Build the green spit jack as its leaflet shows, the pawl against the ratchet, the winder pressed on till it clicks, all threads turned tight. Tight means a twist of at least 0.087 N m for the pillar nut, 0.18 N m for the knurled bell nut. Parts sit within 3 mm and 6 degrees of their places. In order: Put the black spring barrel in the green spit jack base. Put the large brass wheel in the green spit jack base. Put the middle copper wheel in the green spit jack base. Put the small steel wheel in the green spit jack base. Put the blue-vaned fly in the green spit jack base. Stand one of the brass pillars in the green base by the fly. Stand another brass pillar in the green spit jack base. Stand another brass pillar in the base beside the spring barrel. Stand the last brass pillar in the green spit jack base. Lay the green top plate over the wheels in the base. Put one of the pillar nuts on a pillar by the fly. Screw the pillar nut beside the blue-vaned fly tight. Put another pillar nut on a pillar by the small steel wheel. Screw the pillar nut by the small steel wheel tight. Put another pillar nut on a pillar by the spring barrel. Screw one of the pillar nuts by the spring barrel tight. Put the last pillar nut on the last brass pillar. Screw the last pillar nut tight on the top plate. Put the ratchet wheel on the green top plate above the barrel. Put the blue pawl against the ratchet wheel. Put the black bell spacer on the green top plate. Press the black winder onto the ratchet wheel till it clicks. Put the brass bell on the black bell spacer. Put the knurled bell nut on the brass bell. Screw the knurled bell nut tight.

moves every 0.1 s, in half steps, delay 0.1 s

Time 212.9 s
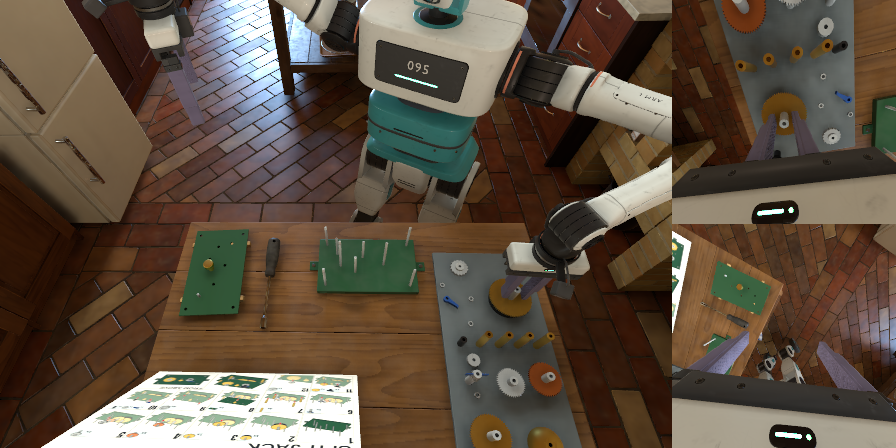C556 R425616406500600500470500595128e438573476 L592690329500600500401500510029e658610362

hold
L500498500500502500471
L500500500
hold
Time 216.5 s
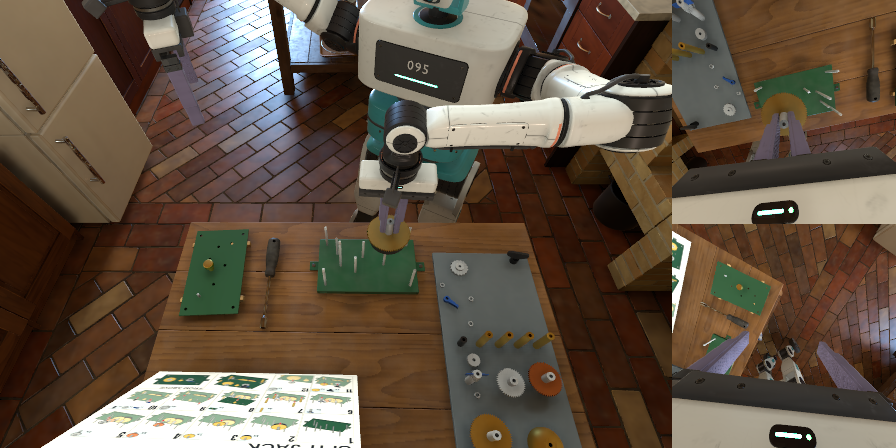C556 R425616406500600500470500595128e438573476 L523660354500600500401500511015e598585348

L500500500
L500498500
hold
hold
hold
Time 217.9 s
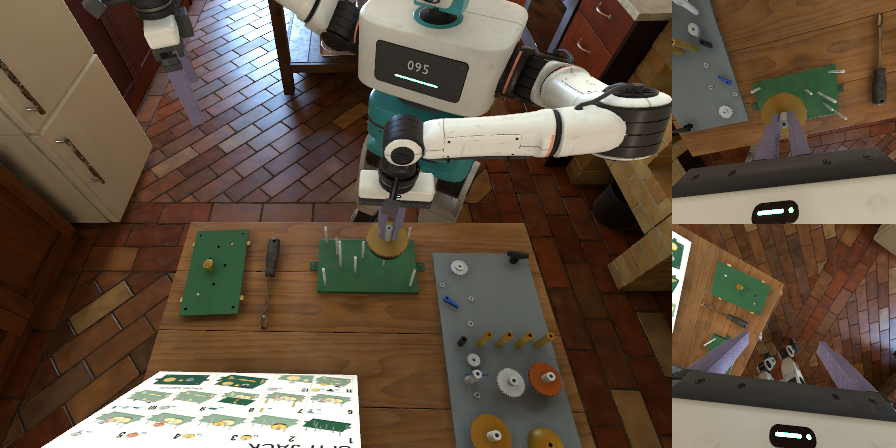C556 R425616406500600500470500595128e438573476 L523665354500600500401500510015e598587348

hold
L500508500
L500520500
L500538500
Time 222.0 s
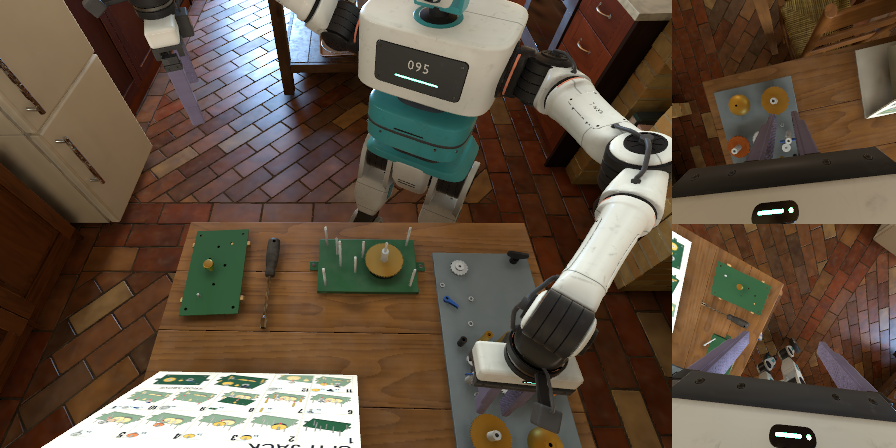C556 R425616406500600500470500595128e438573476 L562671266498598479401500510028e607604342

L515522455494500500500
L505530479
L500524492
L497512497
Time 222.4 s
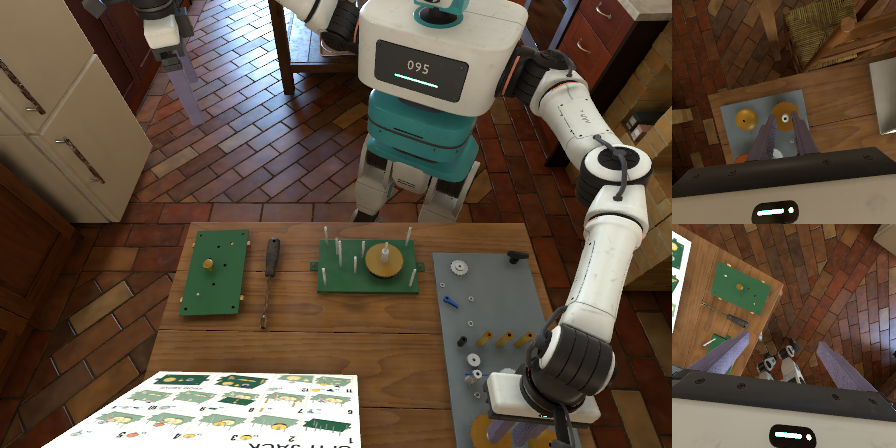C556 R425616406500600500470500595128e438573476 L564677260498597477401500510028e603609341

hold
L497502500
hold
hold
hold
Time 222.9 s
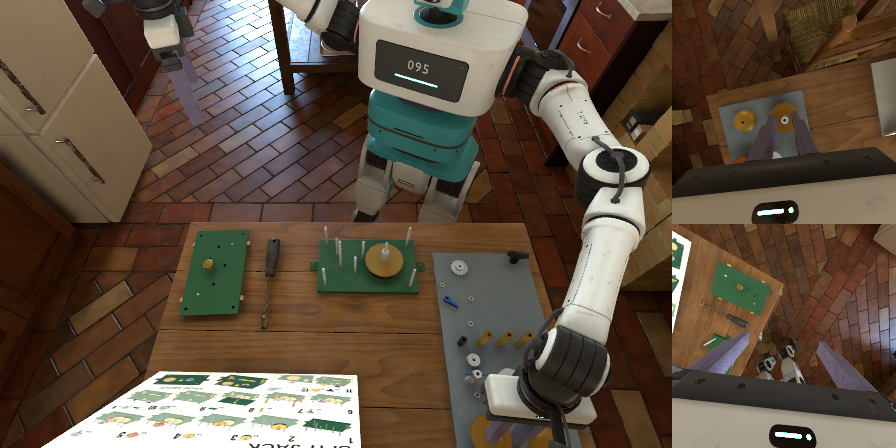C556 R425616406500600500470500595128e438573476 L564677260498597476401500510028e603609341

L500512500
L500524500
L501536501
L501542501
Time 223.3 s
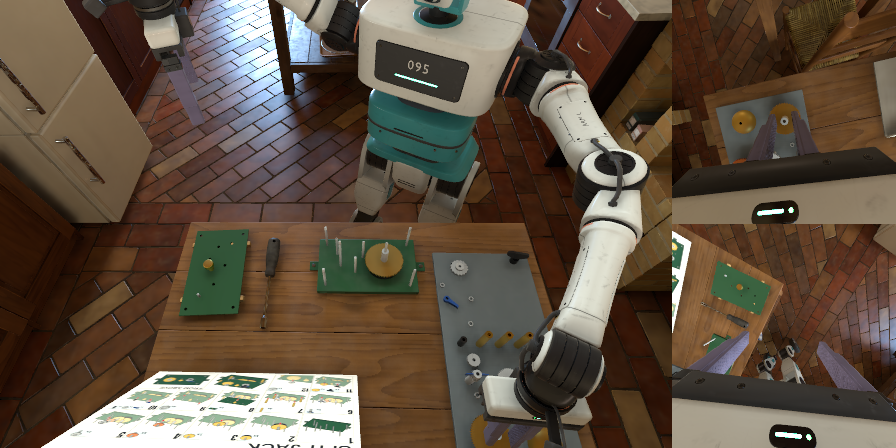C556 R425616406500600500470500595128e438573476 L564681260498597476401500510028e603610341

L500540500
L500528500
L500514500
hold
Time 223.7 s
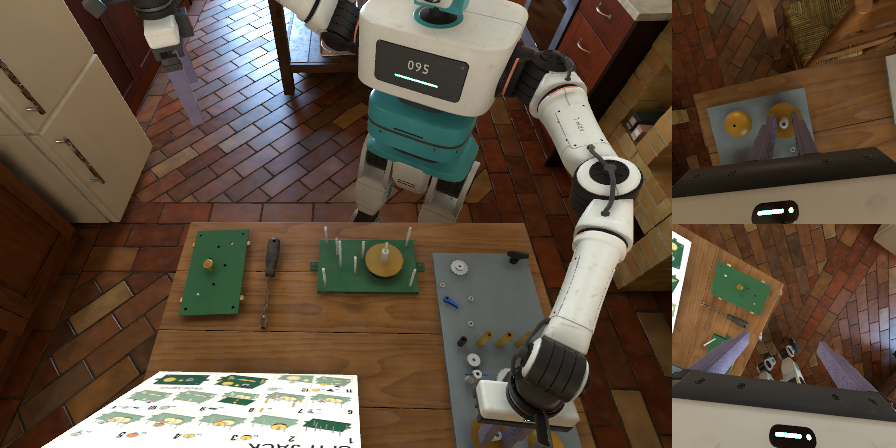C556 R425616406500600500470500595128e438573476 L564689260498597476401500510028e603614341

L500500500
L500500500500500500471
hold
hold
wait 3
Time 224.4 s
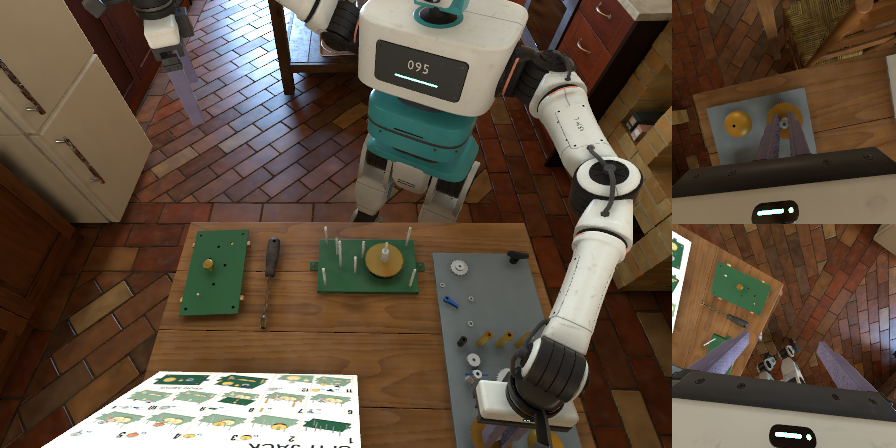C556 R425616406500600500470500595128e438573476 L564689260498597476401500510014e603614341

L500498500
L500492500
L500480500
L499466501
L497456503
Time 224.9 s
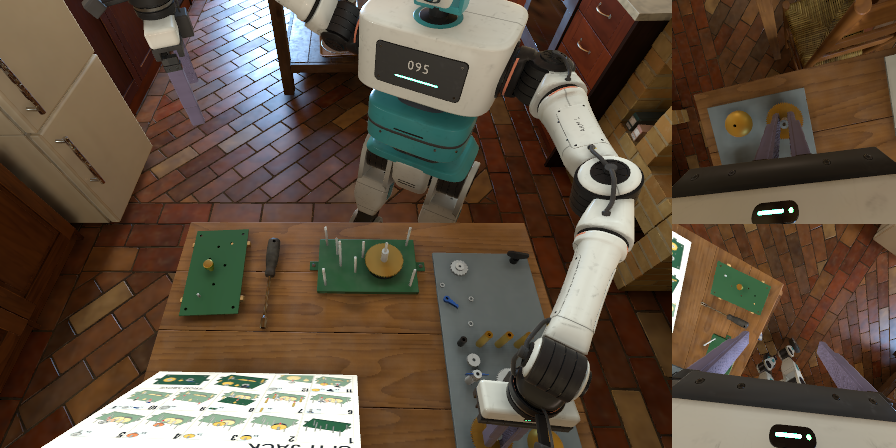C556 R425616406500600500470500595128e438573476 L564686260498597477401500510014e603613341

L493442515e513458504
L484430529500502500500e524450507
L474438551500504500500e535454508
L464456569500504500500e537458509
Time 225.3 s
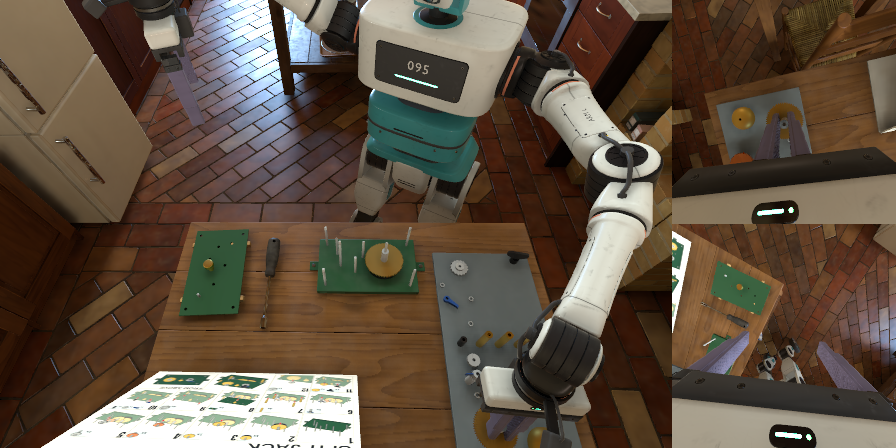C556 R425616406500600500470500596128e438573476 L561673265498597476401500511014e608603342

L456472581501504501500
L452482588503506500500
L449484591503506500500
L449484594503506500500
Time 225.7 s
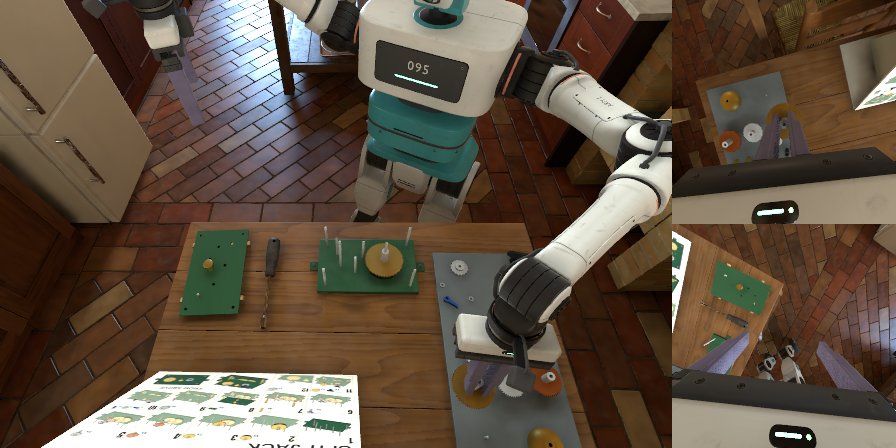C556 R425616406501600500470500595128e438573476 L552667283497597476401500515014e614596344

L449484594500506500500
L448484593500506500500
L448486593503506500500
L449484594503506500500
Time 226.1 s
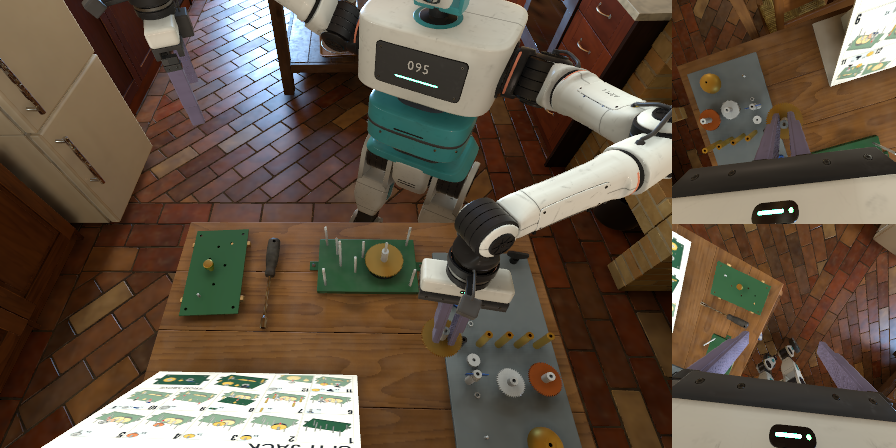C556 R425616406500600500470500595128e438573476 L540664303496597476402500520014e613592346

L451484593501506501500e473470510
L448484593500506500500e466470511
L449484594501506499500e460478508
L451484593501506499500e457478511
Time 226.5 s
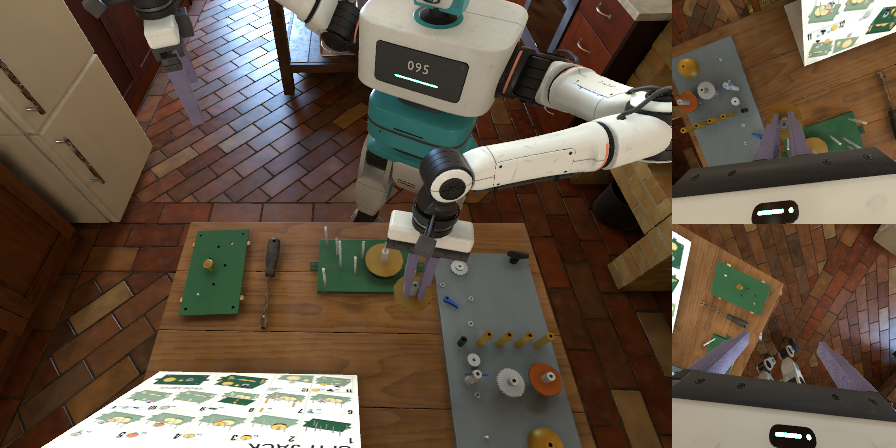C556 R425616406500600500470500595128e438573476 L529661324495597476403501524014e606586348

L449484591501506501500e455476513
L451486593501506501500
L453486587
L458494577500504500500
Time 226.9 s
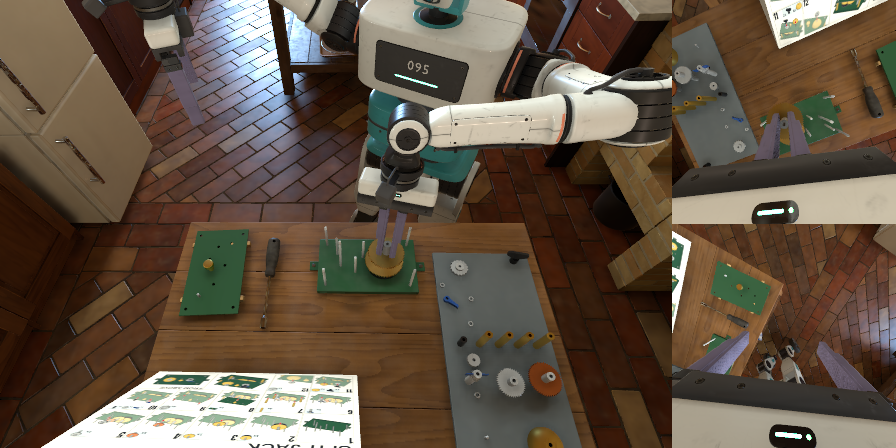C556 R425616406500600500470500595128e438573476 L519658342493597477404500528014e598582350

L465514562500506500500
L472534549
L484544529
L494542511
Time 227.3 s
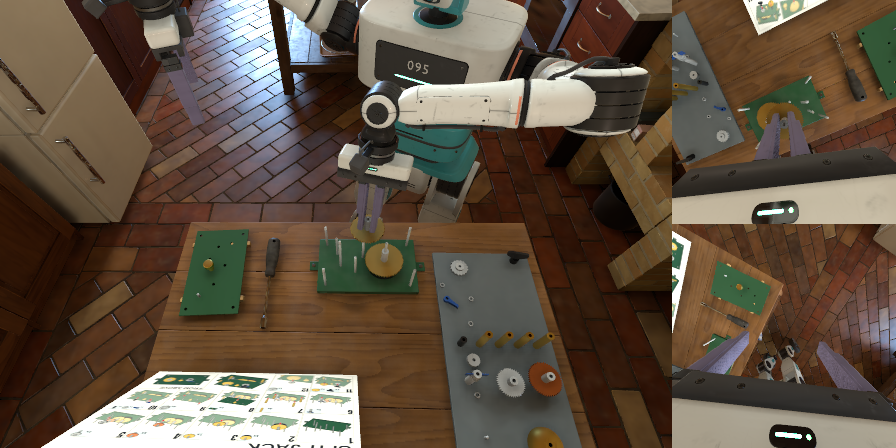C556 R425616406500600500470500595128e438573476 L511662357493597477405501530014e586582353

L500528503
L500512500
L500502500
L500500500
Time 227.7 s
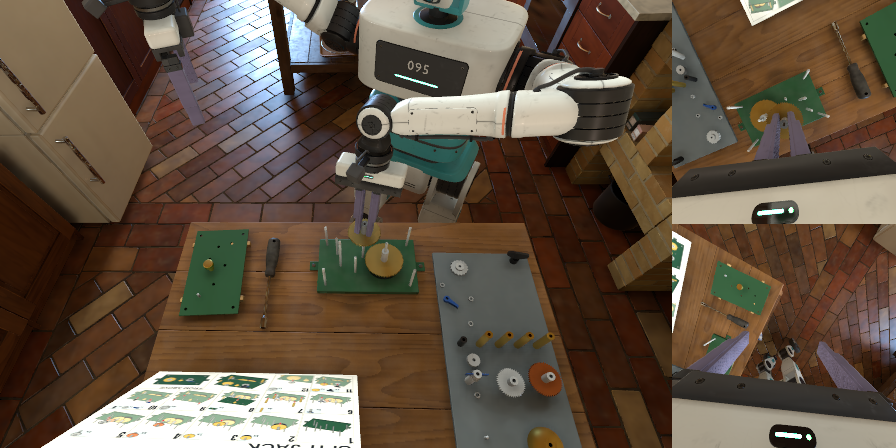C556 R425616406500600500470500595128e438573476 L510667358493597477405500530014e585584352

hold
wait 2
L500502500
L500506500
L500508500
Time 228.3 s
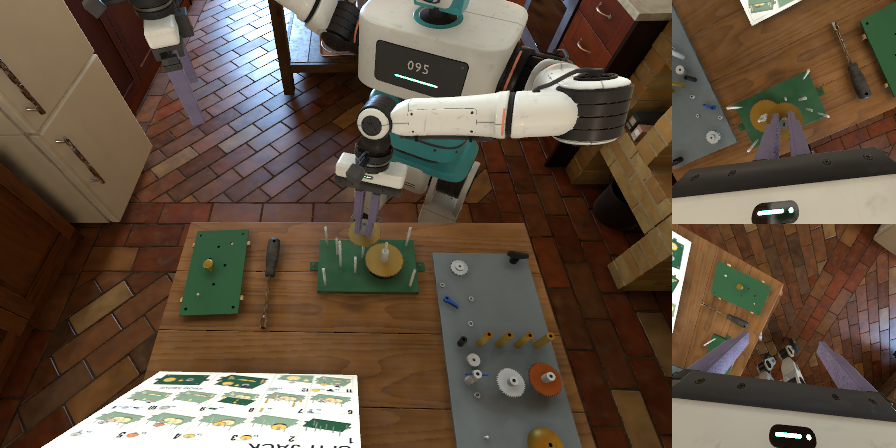C556 R425616406500600500470500595128e438573476 L510668358493597477405500530014e585584352

L500508500
L500510500
L500508500
L500506500
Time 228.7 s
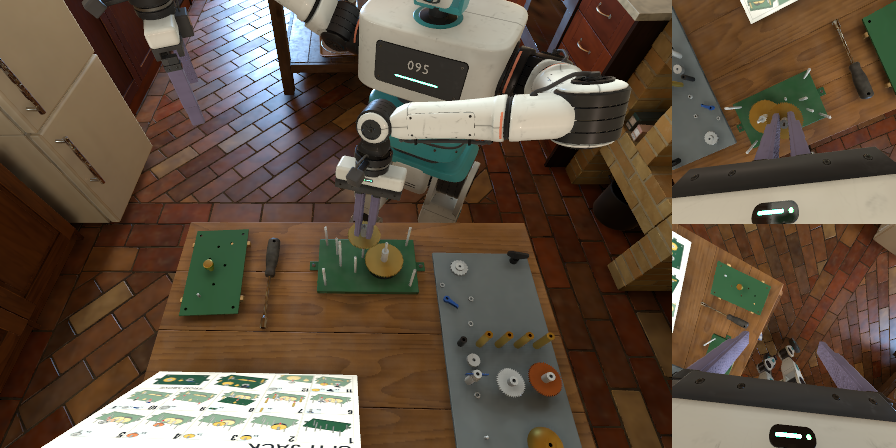C556 R425616406500600500470500595128e438573476 L510670358493597477405500530014e584585351

hold
hold
hold
L501508501
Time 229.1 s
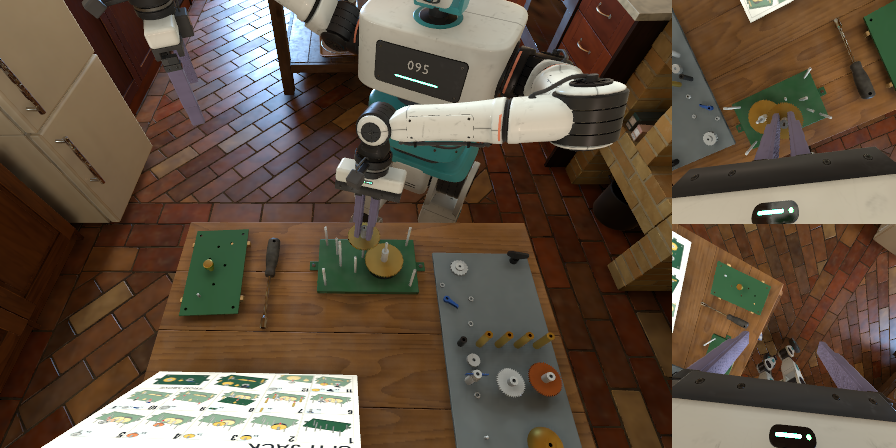C556 R425616406500600500470500595128e438573476 L510671358493597477405500530014e584585351

L501522501
L500542500
L500554500e487520496
L500556500e487520496
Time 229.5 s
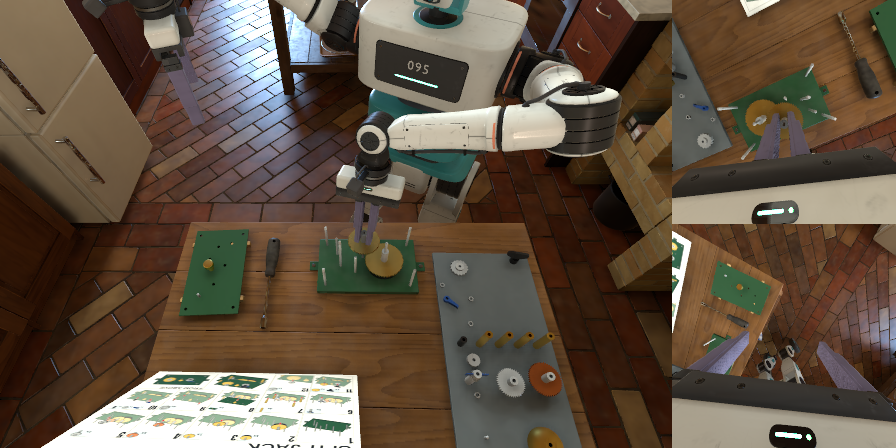C556 R425616406500600500470500596128e438573476 L511680358493597477405500530014e582589350

L500548500e490518496
L501532501
L500518500500500500510
L500508500500500500508
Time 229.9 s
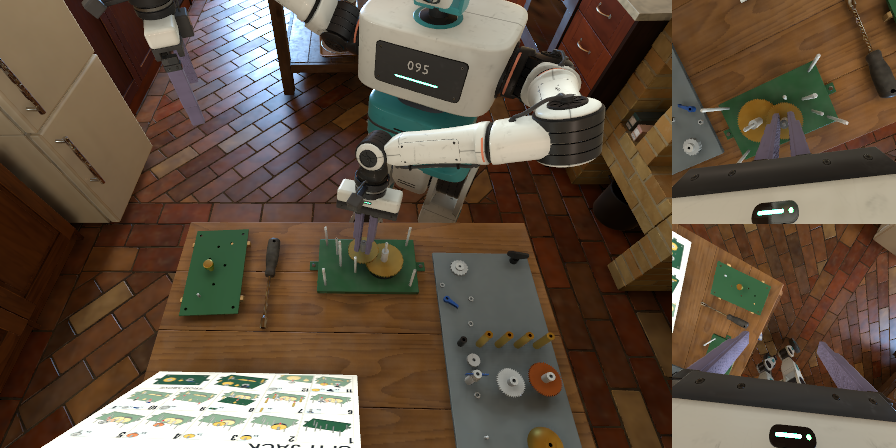C556 R425616406500600500470500595128e438573476 L511688357493597477405500530014e580592350

hold
hold
L500498500
L500488500
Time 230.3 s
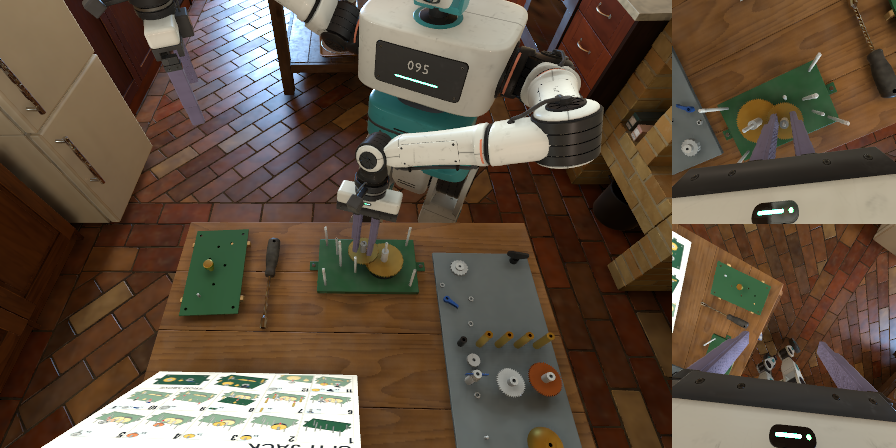C556 R425616406500600500470500595128e438573476 L511688357493597477405500530022e580592350

L500474500
L501454501
L504434496
L516420485501500499500
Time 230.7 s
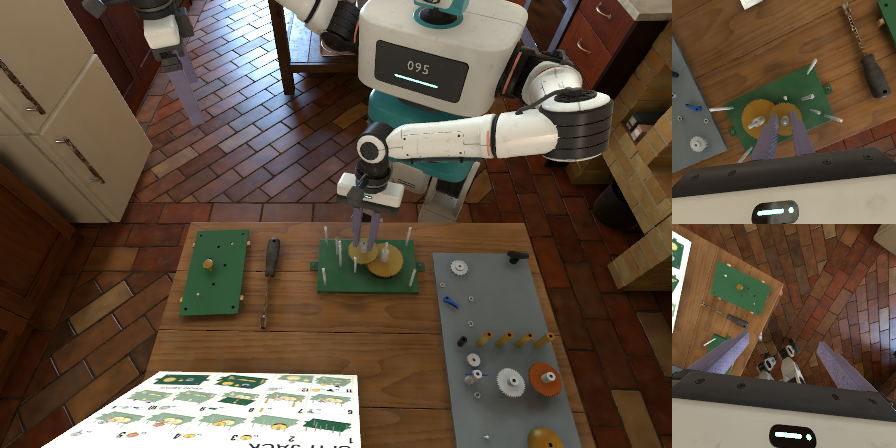C556 R425616406500600500470500595128e438573476 L511678357493597477405500531022e583588351

L532420472504500499500
L552440455504500499500
L567466443506500497506
L576488437506500497500
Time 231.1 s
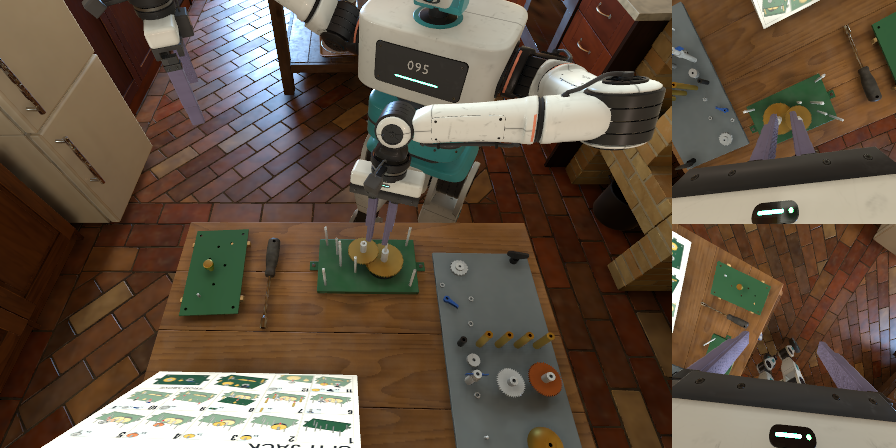C556 R425616406501600500470500595128e438573476 L522664348493598480405500531022e599584349

L577500433506500497500e584514491
L579506432506500497500e579516495
L579504432506500497500
L579504432506500497500
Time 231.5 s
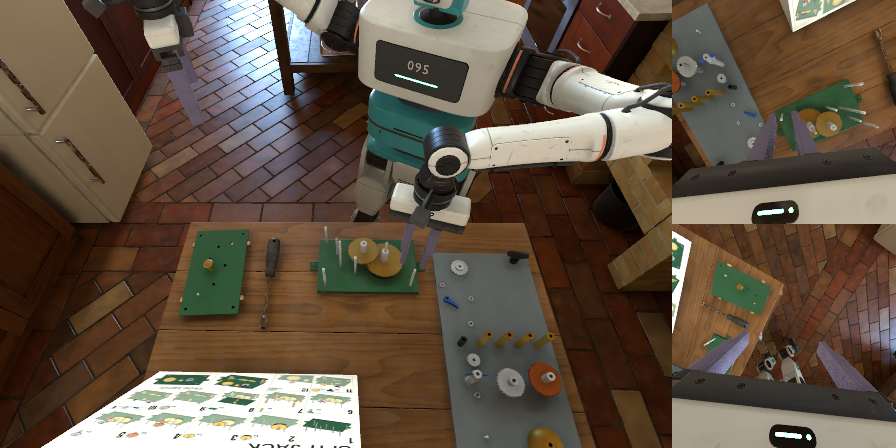C556 R425616406501600500470500595128e438573476 L537665335494599484405499531028e613587348

L577506433506500497500
L577506433506500497500
L579504432504498496500
L580504433504498496500e539514509
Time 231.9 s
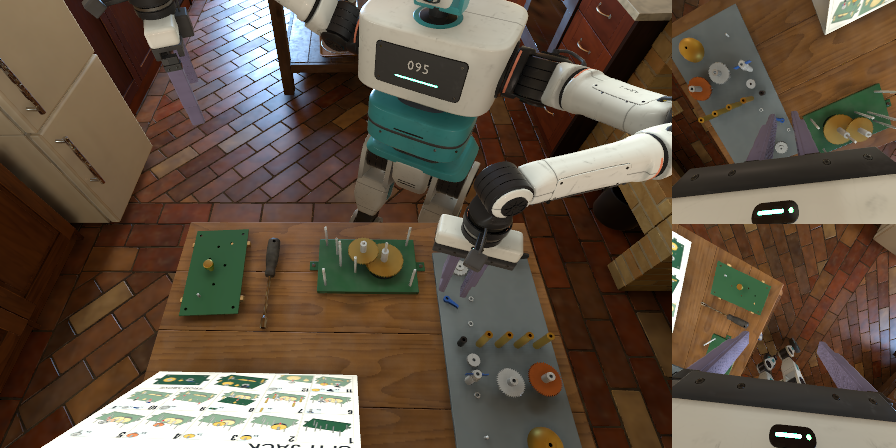C556 R425616406500600500470500595128e438573476 L557666318496599490405500531028e630594349

L577504433506500497500e534512509
L577504433506500497500
L579504432506500497500
L579504432506500497500
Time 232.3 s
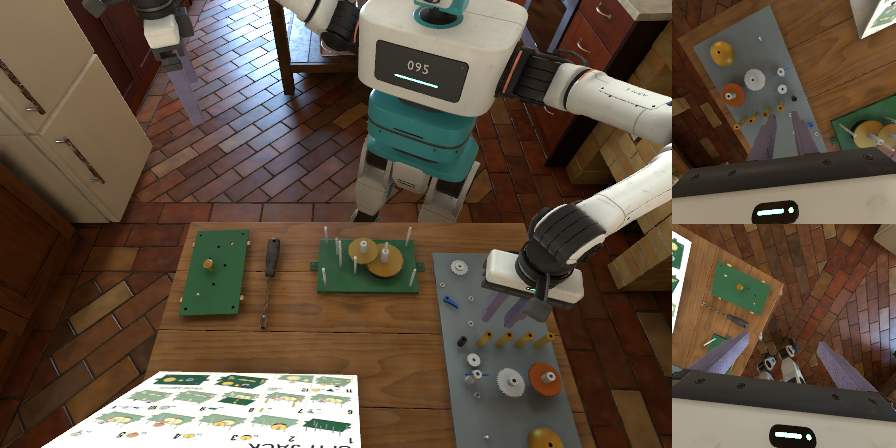C556 R425616406500600500470500595128e438573476 L574667304498600495405499531028e637598350

L576504435504500496500
L570504440503500497500
L562506446503500497500
L552522455503500497500
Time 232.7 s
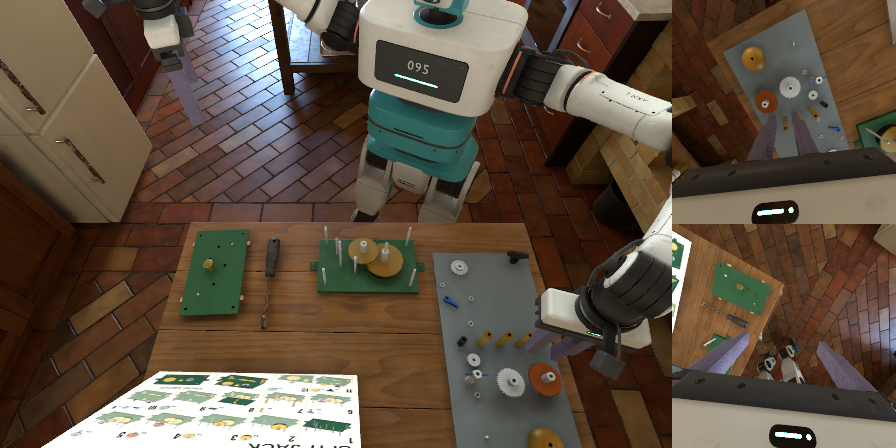C556 R425616406500600500470500595128e438573476 L590668290499600499405499531028e637601350

L537536467
L520542480
L509538492e497506497
L501526499
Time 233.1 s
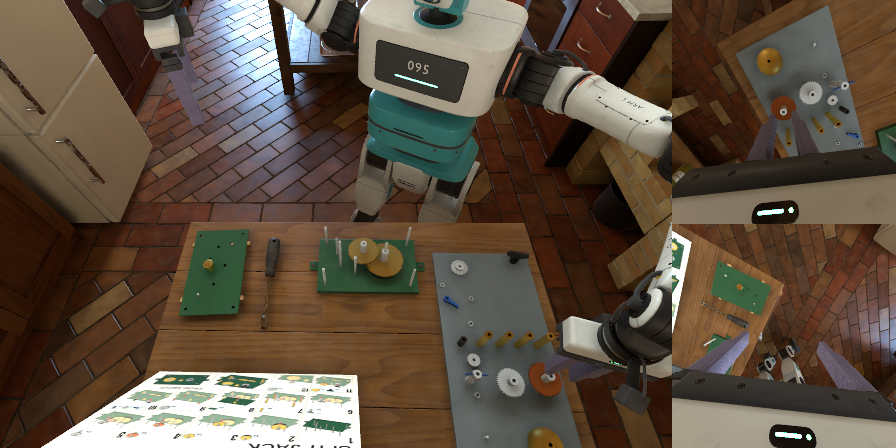C556 R425616406500600500470500596128e438573476 L596676285500600500405500531028e636604348

L499512499500500500500
L500506500
hold
hold
